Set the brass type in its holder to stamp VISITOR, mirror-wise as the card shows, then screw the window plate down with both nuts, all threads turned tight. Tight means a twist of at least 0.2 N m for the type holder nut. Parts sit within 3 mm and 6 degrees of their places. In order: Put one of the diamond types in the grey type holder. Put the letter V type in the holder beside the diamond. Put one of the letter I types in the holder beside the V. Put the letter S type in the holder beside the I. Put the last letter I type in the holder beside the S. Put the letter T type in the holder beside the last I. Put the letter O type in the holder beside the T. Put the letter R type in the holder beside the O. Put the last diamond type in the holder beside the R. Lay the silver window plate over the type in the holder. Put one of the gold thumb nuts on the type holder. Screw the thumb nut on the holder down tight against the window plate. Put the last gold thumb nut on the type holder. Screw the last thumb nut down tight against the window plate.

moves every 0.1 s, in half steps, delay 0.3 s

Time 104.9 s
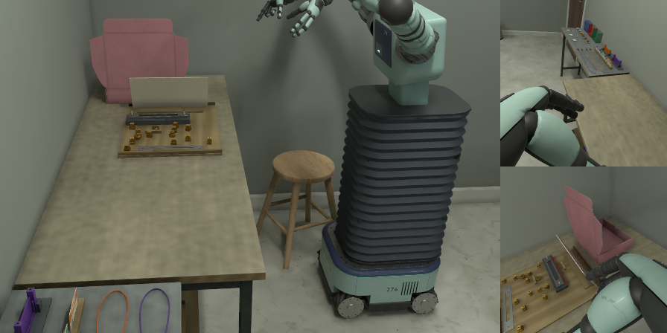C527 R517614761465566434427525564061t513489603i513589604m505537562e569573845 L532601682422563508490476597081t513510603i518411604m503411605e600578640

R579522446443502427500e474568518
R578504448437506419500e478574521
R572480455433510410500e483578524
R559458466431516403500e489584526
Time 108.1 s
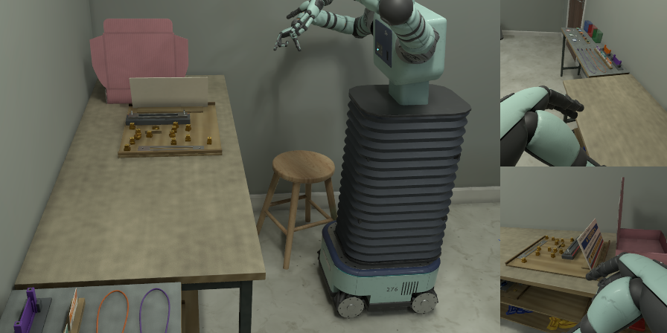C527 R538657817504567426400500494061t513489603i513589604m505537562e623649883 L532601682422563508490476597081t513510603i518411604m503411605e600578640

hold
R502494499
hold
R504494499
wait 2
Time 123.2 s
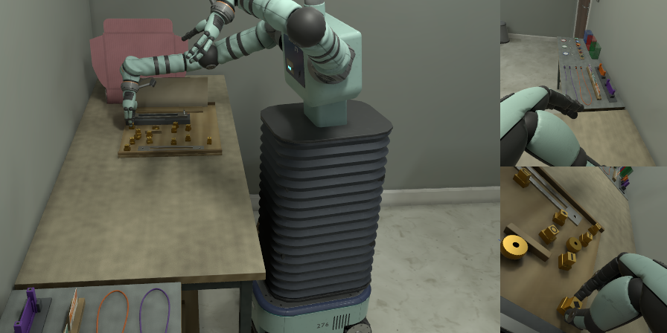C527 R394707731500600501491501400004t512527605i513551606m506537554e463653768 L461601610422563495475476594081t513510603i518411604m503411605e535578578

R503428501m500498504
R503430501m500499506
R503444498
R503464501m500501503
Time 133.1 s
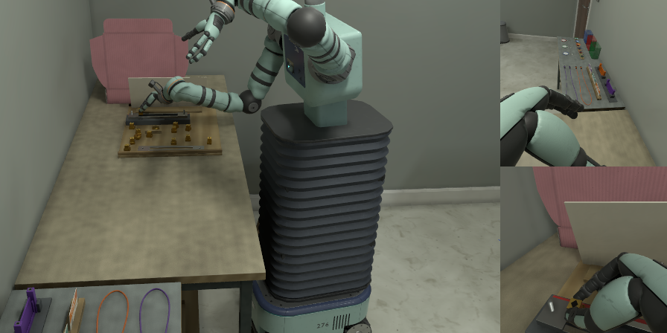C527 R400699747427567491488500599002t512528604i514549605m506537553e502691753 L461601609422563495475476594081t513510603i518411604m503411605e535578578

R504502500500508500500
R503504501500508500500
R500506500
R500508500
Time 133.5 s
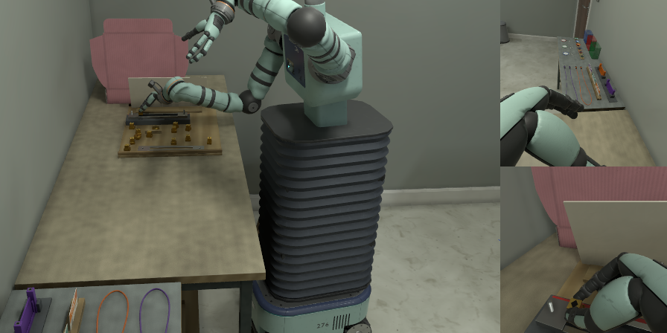C527 R401699747426567492490501600002t512528604i514549605m506537553e502691753 L461601609422563495475476594081t513510603i518411604m503411605e535578578

R501508502
R501504502
hold
hold
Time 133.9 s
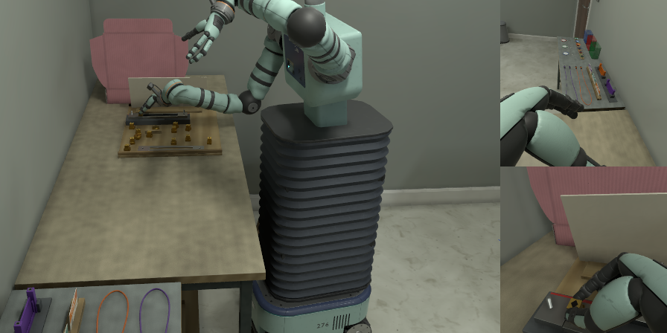C527 R400701747426567494493500600002t512528604i514549605m506537553e502691751 L461601609422563495475476594081t513510603i518411604m503411605e535578578

Rt502509498i501492498
R501496502t500503499i500497499
R501494502t500499500i500501500
R503492501500498500500t500498500
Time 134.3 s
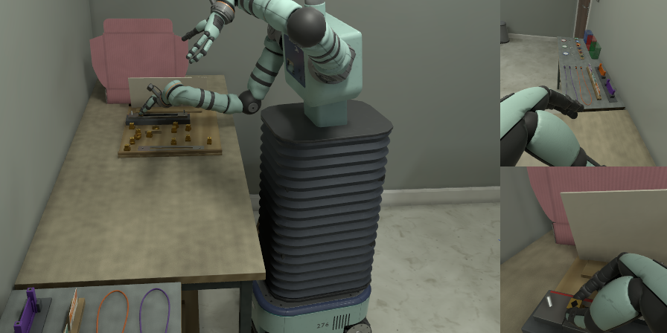C527 R400702747426567494493500600002t512528604i514549605m506537553e502691751 L461601609422563495475476594081t513510603i518411604m503411605e535578578

R506482499499492498500t500498500i500502500
R511474498500482493500t500498500i500502500
R524474497504460483500t500497500i500504500m500500502e509502553
R535480495509438476500e514500583
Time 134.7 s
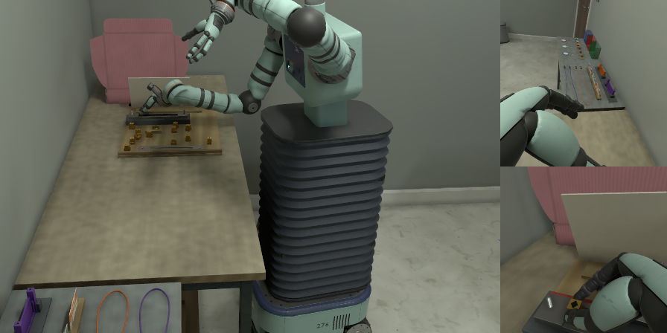C527 R400701747427568493491500600005t512526605i513551606m506537553e502691751 L461601609422563495475476594081t513510603i518411604m503411605e535578578

R540484492512426474500m500499506e513494586
R540484489515424472500i499501500m500500505e506486581
R539486487519424474500m500500503e496478578
R541488486522424479500m499500502e494472577
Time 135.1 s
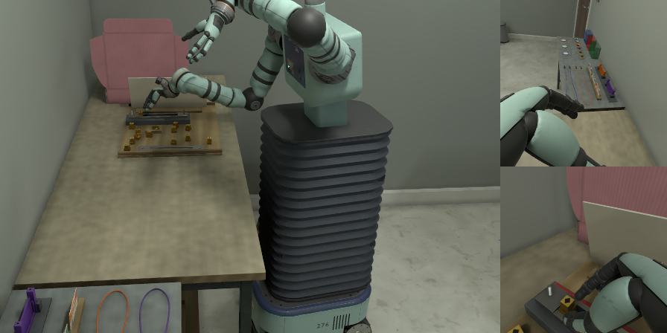C527 R406697745443578473457500590010t512523605i513554606m506537554e504691762 L461601609422563496475476594081t513510603i518411604m503411605e535578578

R541490486524424483500
R542492484528424485500m500500502
R543494483529424489500m500500502
R543494483529424494500
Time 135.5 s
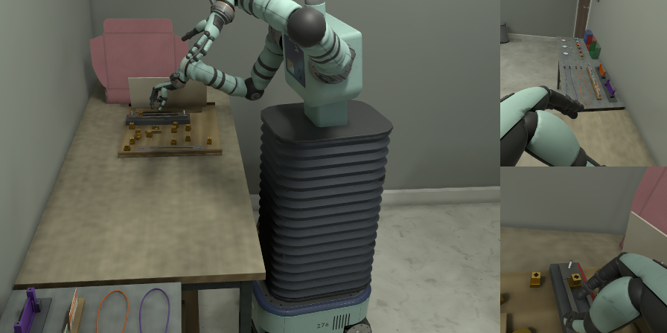C527 R416695741477590464415499553010t512523605i513555606m505537559e505687779 L461601610422563495475476594081t513510603i518411604m503411605e535578578

R543496483531424497500m500500502
R545496482532424502500
R545498482530424507500
R548500482528424511500
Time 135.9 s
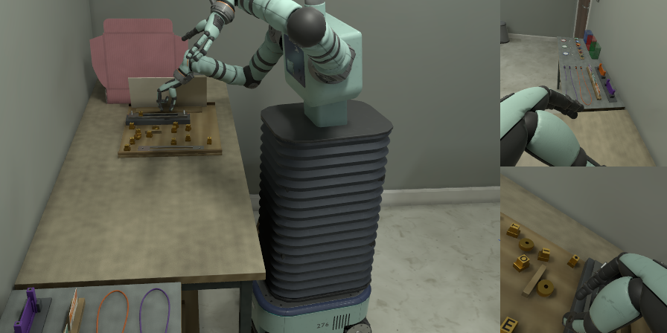C527 R426695738500598480400499497010t512523605i513555606m505536561e503679792 L461601610422563495475476594081t513510603i518411604m503411605e535578578

R551502483526424515500e509482525
R551504483523424519500
R549506484519426523500
R547508485516430523500
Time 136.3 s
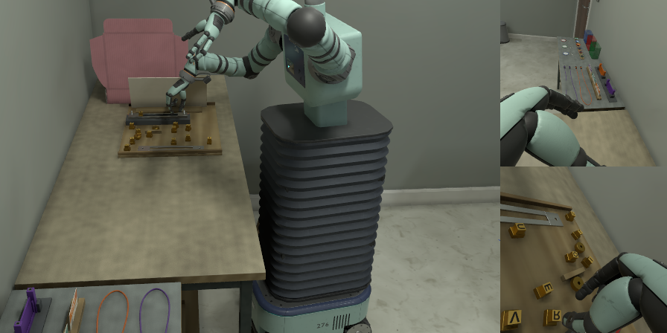C527 R436695735497600503418500443010t512523605i513555606m505537562e501672800 L461601610422563495475476594081t513510603i518411604m503411605e535578578

R538506488512444519500
R526504493506462513500e516496511
R513502499503480508500
R504498500
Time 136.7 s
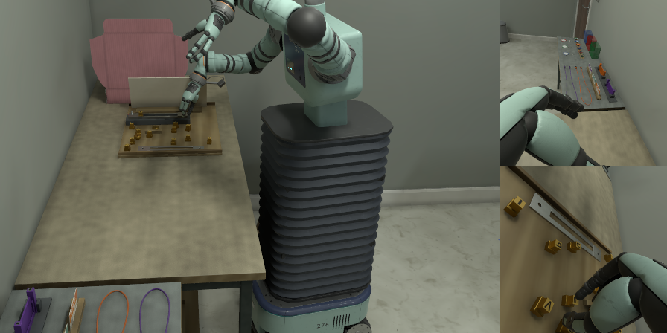C527 R445697731476596511459500409010t512523605i513555606m505537562e505669806 L461601610422563495475476594081t513510603i518411604m503411605e535578578

hold
hold
R500510500
R498522501
R497532502
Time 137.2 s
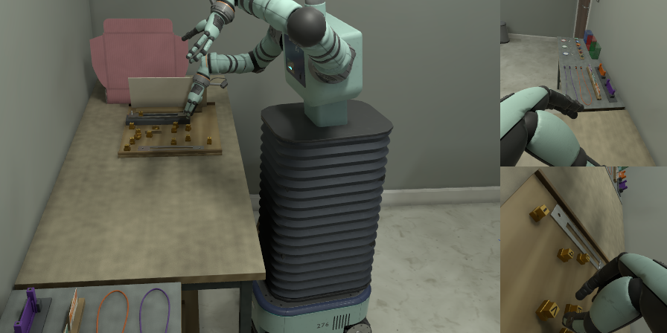C527 R447697731470595509472500404010t512523605i513555606m505537562e508668807 L461601610422563495475476594081t513510603i518411604m503411605e534578578

R497536502t500503500i500496500
R497528502t501505500i501494500
R497516499t500505500i501493500
R500506500t500505500i501493500
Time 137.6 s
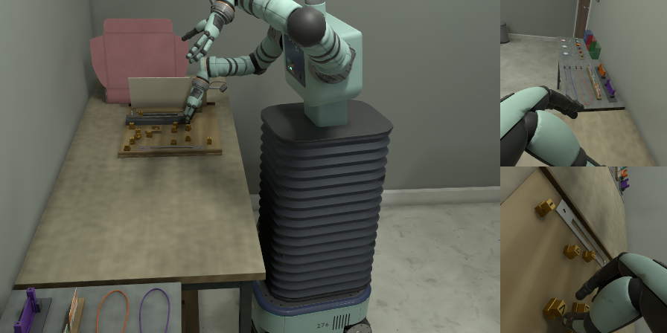C527 R447701731470595509471500404010t512523605i513555606m505537562e509670806 L461601610422563495475476594081t513510603i518411604m503411605e535578578

R502500499500500500500t500501499i500497499
Rt501505498i501494497m500500499
R501498502t502510497i502490496m500500497
R501494502500502500500t502512497i502489496
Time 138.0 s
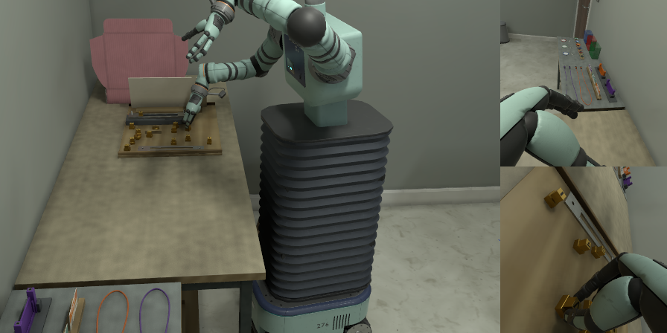C527 R446707731470595509471500404004t512527605i513550606m505537562e511672805 L461601610422563495475476594081t513510603i518411604m503411605e535578578

R497482502500510500500t501511497m500500497
R489470505500522500500m500500497
R476464508500546500500e490524473
R462462512500572500500m500500497e486540450
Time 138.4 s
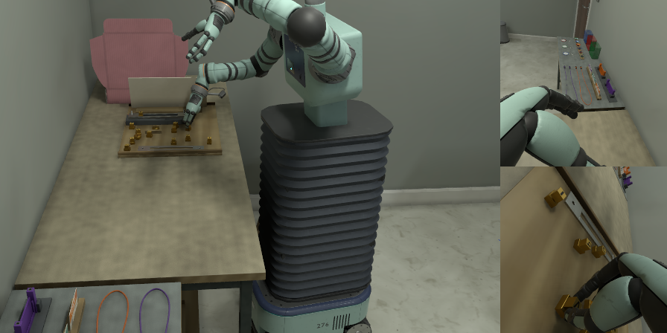C527 R446707731471595509471500404002t513528604i514549605m505537560e510672805 L461601610422563495475476594081t513510603i518411604m503411605e535578578

R455464514500582500500e473542434
R452468513501584502500e468542421
R453474515501586502500m500500498
R456478516501586502500
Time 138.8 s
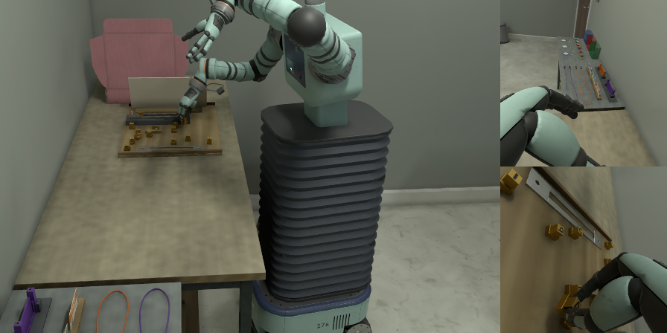C527 R440701733476595518440500420002t513528604i514549605m505537557e508676800 L461601610422563495475476594081t513510603i518411604m503411605e534578578

R454486517501586502500
R453492515503584501500m500501498
R454494517503584501500
R454494517503584501500
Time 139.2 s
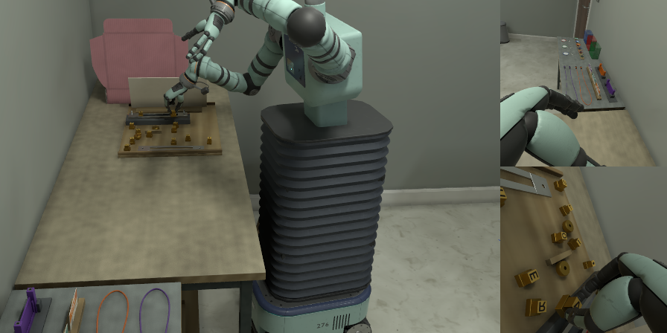C527 R430695737492595529404500472002t513528604i514549605m506537554e501685780 L461601610422563495475476594081t513510603i518411604m503411605e535578578

R454496517501584502500e449474402
R455498518501584502500e445460414
R454500521503584501500e439446420
R456500520502584499500e432430432
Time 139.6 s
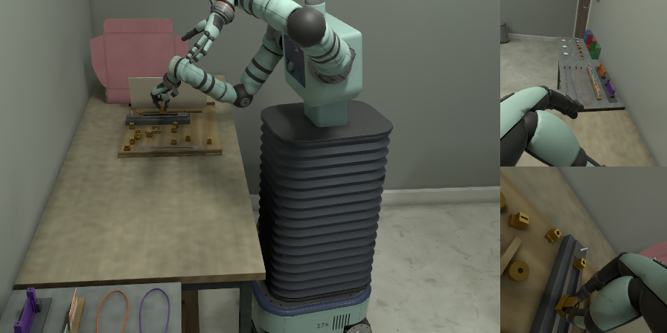C527 R420694741511595528407501536003t513528604i514549605m506538553e493686755 L461601609422563495475476594081t513510603i518411604m503411605e535578578

R456502520501584502500
R459506518501578502500
R472512512501552502500
R487514506501526502500
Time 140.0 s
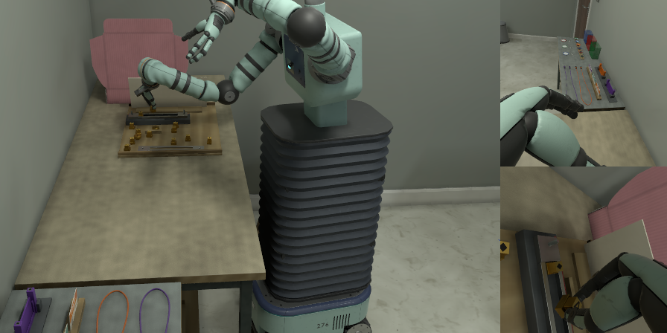C527 R410695745527595516447501585003t513528604i514549605m506538553e479675738 L461601609422563495475476594081t513510603i518411604m503411605e535578578

R498508504501512502500
hold
hold
hold
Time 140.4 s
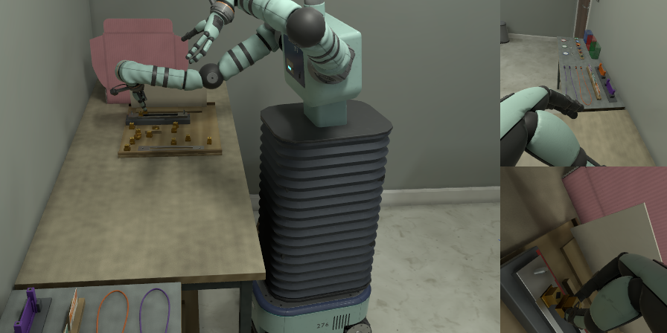C527 R403698748531595504486500599003t513528604i514549605m506538553e468659733 L461601609422563495475476594081t513510603i518411604m503411605e535578578

hold
hold
hold
R506496501
hold
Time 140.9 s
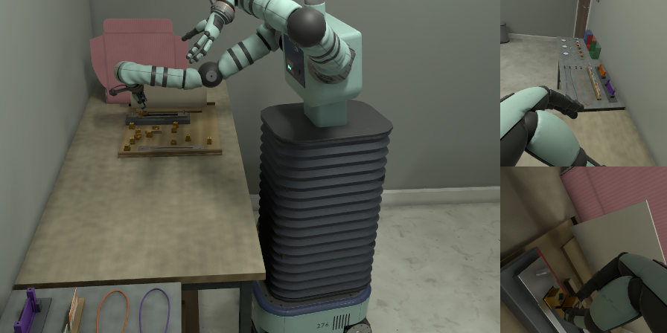C527 R403699747531595504488500599003t513528604i514549605m506538553e467659733 L461601609422563495475476594081t513510603i518411604m503411605e535578578

R503496501
Rt502511496
hold
R503498501500502500500
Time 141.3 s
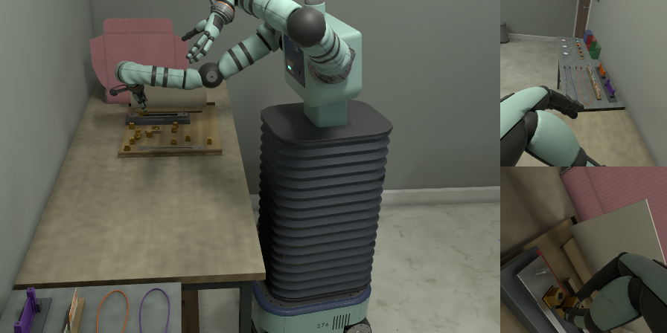C527 R403699748531595504488500599003t513528604i514549605m506538553e468659733 L461601609422563495475476594081t513510603i518411604m503411605e535578578

R504502500499506498500
R504504500499506498500
R501504502
R499506503
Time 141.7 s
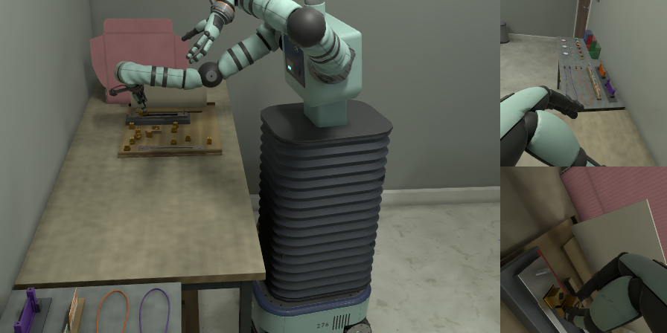C527 R403699747531595504489500599003t513528604i514549605m506538553e467659733 L461601609422563495475476594081t513510603i518411604m503411605e535578578

R500506500
R500504500
hold
hold
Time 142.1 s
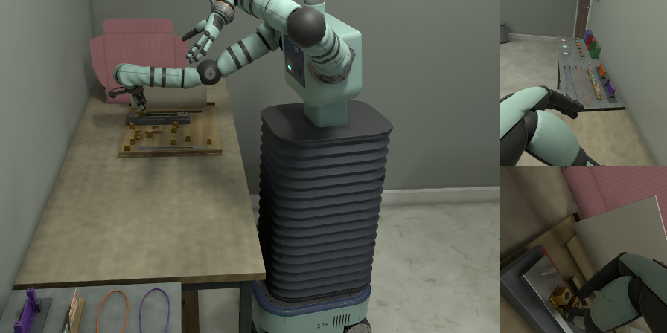C527 R403701747532595503491500600003t513528604i514549605m506538553e466657734 L461601609422563495475476594081t513510603i518411604m503411605e535578578

hold
Rt501505499i501495499
R503494501t500499500i500499500
Ri500501500
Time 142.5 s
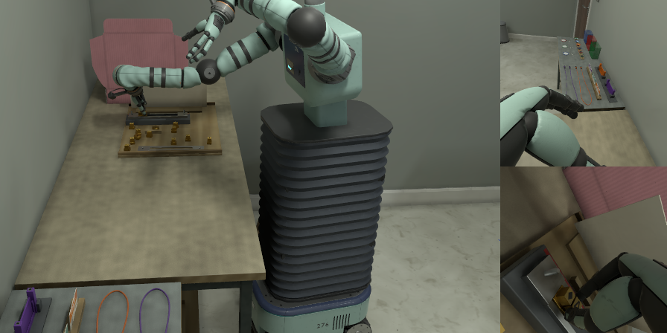C527 R403702747532595503491500600003t513528604i514549605m506538553e465656734 L461601609422563495475476594081t513510603i518411604m503411605e535578578

R503492501499500503500t500499500i500501500
R505480497500498507500t500498500i500502500
R509470492499494517500t500497500i499503500
R517472482496488535500
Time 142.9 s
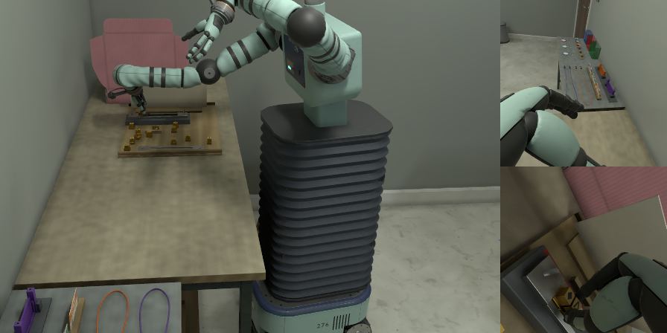C527 R403701747531595503491500600005t513526604i513550606m506538552e465656734 L461601609422563495475476594081t513510603i518411604m503411605e535578578

R524478471491482555500t500499500i499504499m500500502e580596507
R529482463487478567500m500499506e592598530
R530488460483474572500m500499504e594590550
R527496460479474572500m500499506e591578578
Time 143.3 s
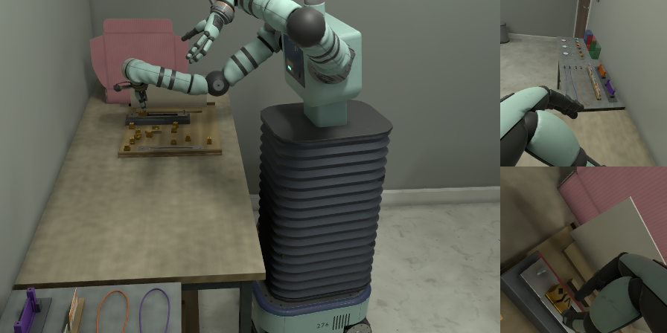C527 R404696744511599502485500599009t513524604i513553606m506538553e473666732 L461601609422563495475476594081t513510603i518411604m503411605e535578578

R527504460476474571500e587562602
R527508460470474570500t500499500m500500504e582542614
R525512461467474568500i500499500e575524614
R522514467471476556500m500500502e558510594
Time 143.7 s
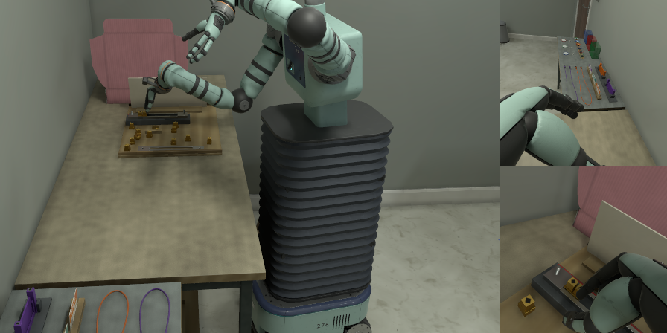C527 R408694736464593489469500595010t513524604i512556605m506537558e494686743 L462601609422563496475476594081t513510603i518411604m503411605e535578578

R519512477477482538500e539502563
R510506486485490521500
hold
hold
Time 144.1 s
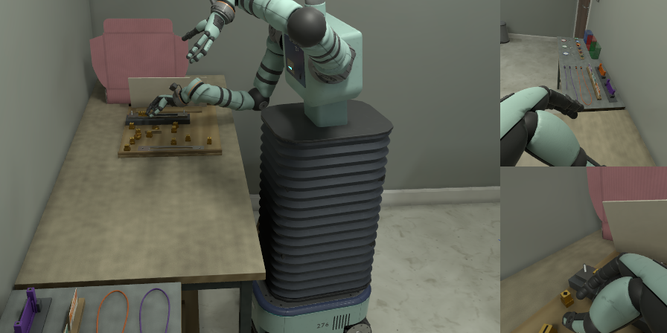C527 R412696726429558460451500587010t512523604i513555605m506536562e510693765 L461601610422563495475476594081t513510603i518411604m503411605e535578578

R501498502500498500500
hold
R503498501
R499502498
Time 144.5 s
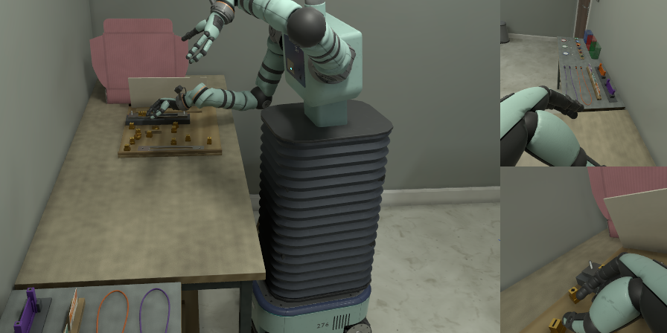C527 R412696725427552455448500585010t512523604i513555605m506536562e513693769 L461601609422563495475476594081t513510603i518411604m503411605e535578578

R492508495
R485516491
R477526486
R477528486
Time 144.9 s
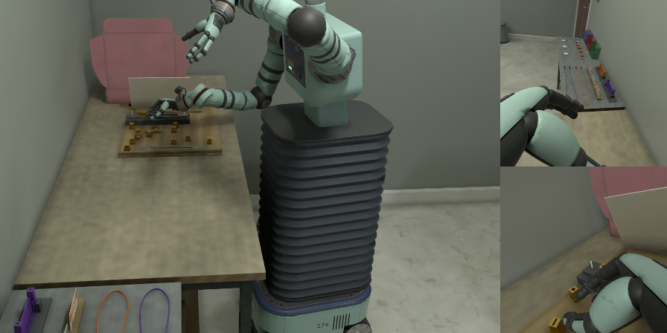C527 R412697724427552455448500585010t512523604i513555605m506536562e512693769 L461601610422563495475476594081t513510603i518411604m503411605e535578578

R480524487
R483520487
R485518491
R490512495t500504500i500496500e483496496
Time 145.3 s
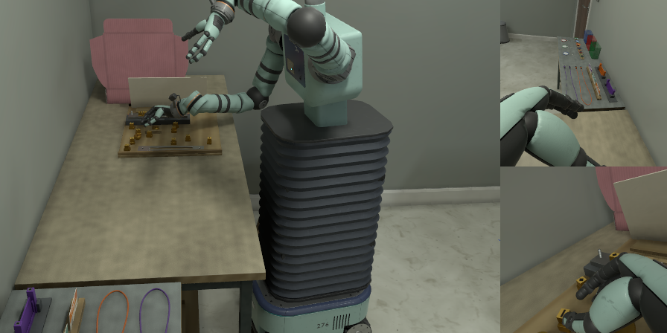C527 R407703721427552455448500585010t512523604i513555605m506536562e509692767 L461601609422563495475476594081t513510603i518411604m503411605e535578578

R493506497e486496500
R496502498t500504500i500496500
Rt500504500i500496500
Ri500496500
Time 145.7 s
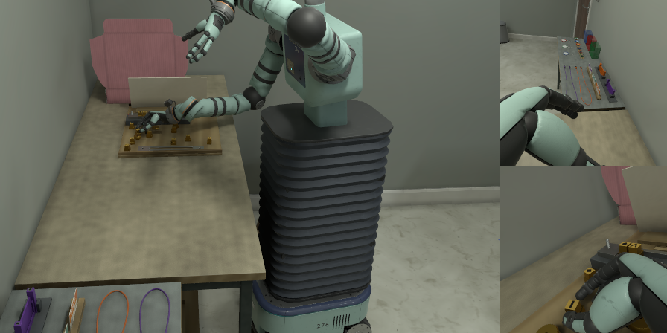C527 R404707719427552455448500585008t513525604i513554605m506536562e506692765 L461601609422563495475476594081t513510603i518411604m503411605e535578578

Rt501500500i500499500
Rt501504498i501495498m500500499
R501486502t501508497i502492497m500500497
R502472503t501510497i502490497
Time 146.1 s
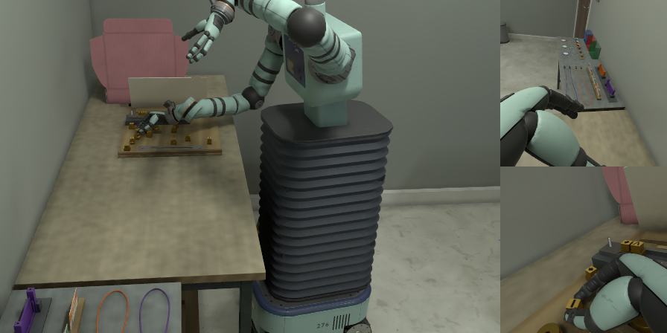C527 R403708719427552455448500585003t513527605i513551606m506536562e505691764 L461601609422563495475476594081t513510603i518411604m503411605e535578578

R505444511500506500500i501491497m500500497
R508414524500512500500t501510497m500500497e496500490
R513416548500520500500e501502490
R517438574501532502500m500500497e514506484
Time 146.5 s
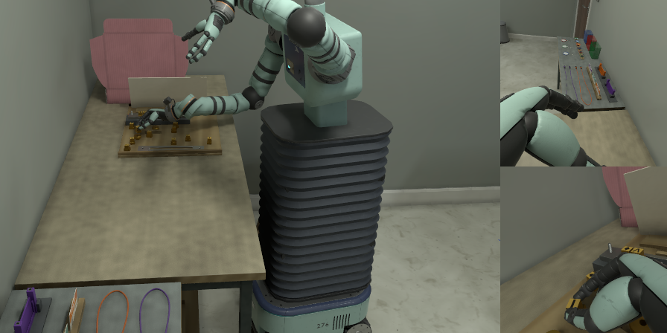C527 R403704719427552455448500586002t513528604i514549605m506536560e505691764 L461601609422563495475476594081t513510603i518411604m503411605e535578578

R521468588501540502500e520508483
R522496592500542500500e524510485
R518524578500536500500m500500498e522508494
R514548553500526500500e520506502
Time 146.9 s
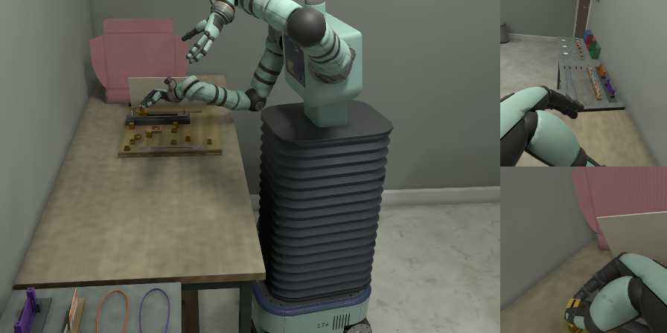C527 R406688732420552470465500594002t513528604i513549605m506537556e507692762 L461601609422563495475476594081t513510603i518411604m503411605e535578578

R508550528500514500500
R504534510m500501498
R502516503
hold
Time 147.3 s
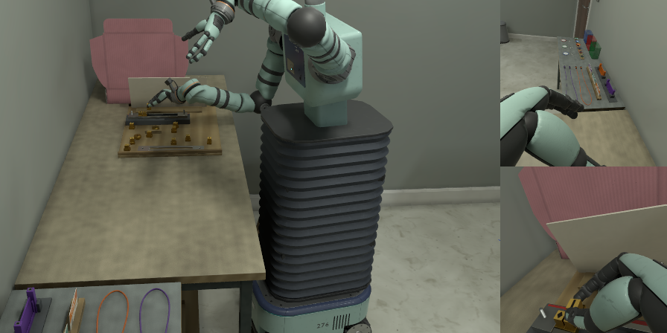C527 R409695747415552489487501599002t513528604i513549605m506537554e512694761 L461601609422563495475476594081t513510603i518411604m503411605e535578578

R503498501
hold
hold
R500500500501504502500
R500504500502506503500
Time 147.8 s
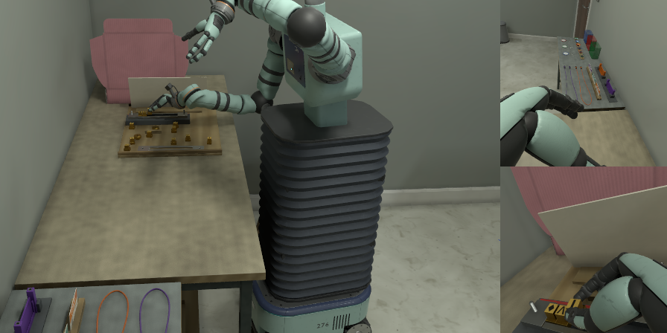C527 R409699748415552489488501599003t513528604i513549605m506538553e513694762 L461601609422563495475476594081t513510603i518411604m503411605e535578578

R502506499501504502500
R500508500
R498508501
R501506502
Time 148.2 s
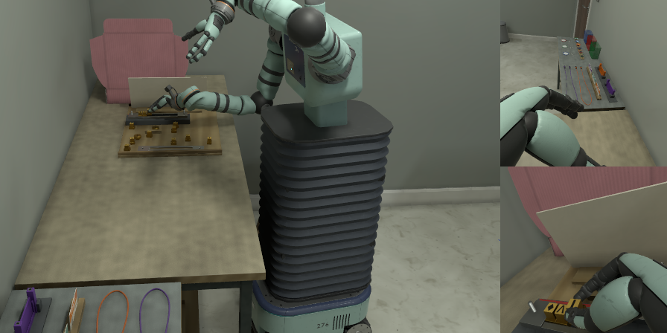C527 R409700748414551492491500600003t513528604i513549605m506538553e513694761 L461601609422563495475476594081t513510603i518411604m503411605e535578578

R501504502
hold
hold
hold
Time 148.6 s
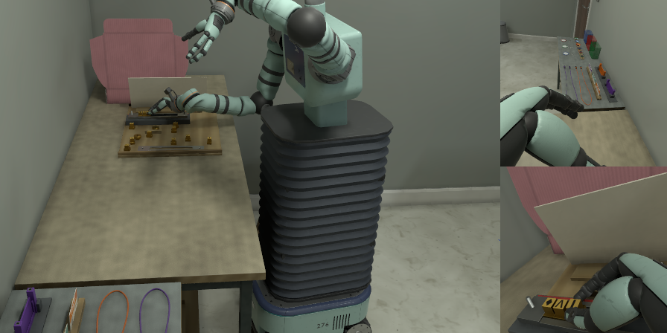C527 R409702748414551492491500600003t513528604i513549605m506538553e513694760 L461601609422563495475476594081t513510603i518411604m503411605e535578578

hold
hold
R500498500
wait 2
Rt500509498
R501496502t500504499i500496499
Rt500499500i500501500
R500492500
R501480497t500499500i500502500
R499466491501494494500t501498500i500502500
R495444465505476481500t500498500i499503500m500500501e470492497
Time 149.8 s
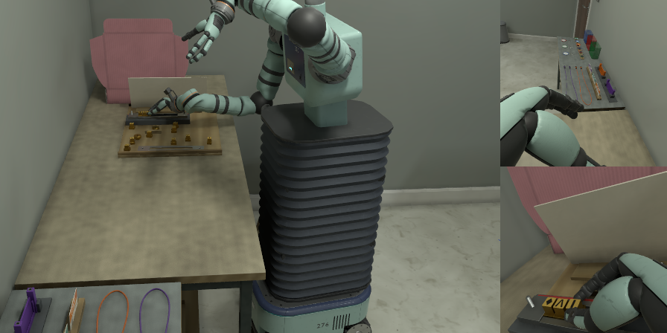C527 R408702748414551492491500600003t513528604i513550605m506538553e513694760 L461601609422563495475476594081t513510603i518411604m503411605e535578578

R487430437507458465500t500498500i500503500m500499504e446484493
R484442421513448457500e426472494
R481464413519442455500t500499500i500502500m499499506e422466487
R480482407524440455500e424464472
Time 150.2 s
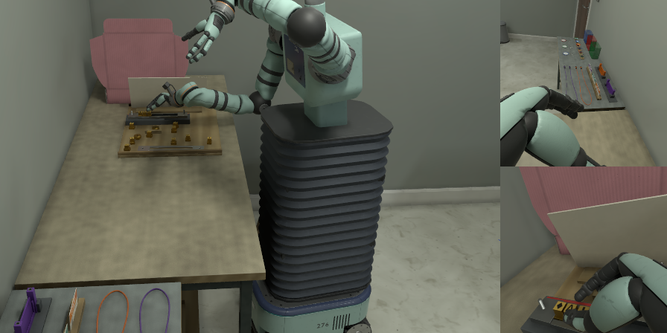C527 R408695744419557486483499599007t513525604i513552605m506538553e510694759 L461601609422563495475476594081t513510603i518411604m503411605e535578578

R480490404529438456500t500499500m500501503
R480492404535438462500m500501503
R482494403538440467500m500500502
R483496400541440472500m500500502
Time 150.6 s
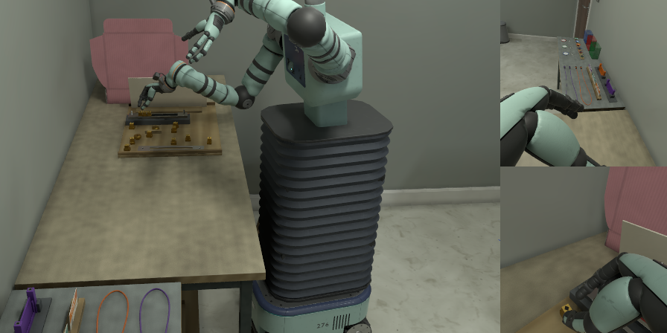C527 R404688724453583469443499582009t513524604i513555605m505536559e494687755 L461601610422563495475476594081t513510603i518411604m503411605e535578578

R483502400544440475500e434430451
R484520406543444483500
R487536419539450487500
R492538446526466493500
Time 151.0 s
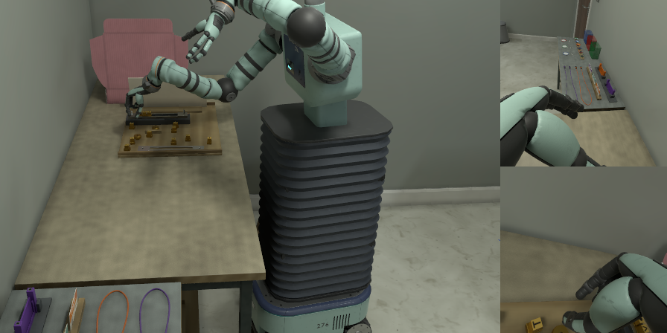C527 R401688702490598483412499547010t513524604i513556605m505536562e479675744 L461601609422563495475476594081t513510603i518411604m503411605e535578578

R498532473513482499500
R501518490506492501500
R502504499
hold
